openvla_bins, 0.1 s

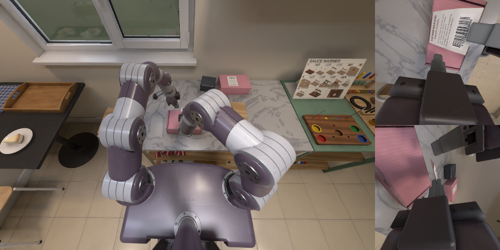R 0 -80 811, 3 -45 89, 2 -89 -45, 0. L -70 -121 855, 21 45 87, -1 89 -46, 0. Base. Camera 861, 0 -50 -86

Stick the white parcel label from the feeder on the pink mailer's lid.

127 132 132 128 128 128 0 131 128 129 128 128 128 1 128 128 128
